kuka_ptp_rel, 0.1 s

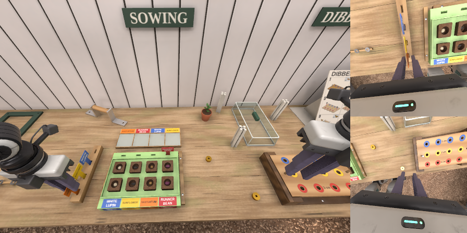R joints 98 85 -89 136 -84 96 67, 299 -330 195, 0 0 -100, -28 -96 0, 27. L joints 105 85 -124 133 78 -76 51, 298 343 80, -1 0 -100, 4 -100 0, 20. Torso joints 392. Base. Head 0 46. Camera 151 0 562, 69 0 -72, 0 -100 0

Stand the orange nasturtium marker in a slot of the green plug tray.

L: GRIP(0.3)
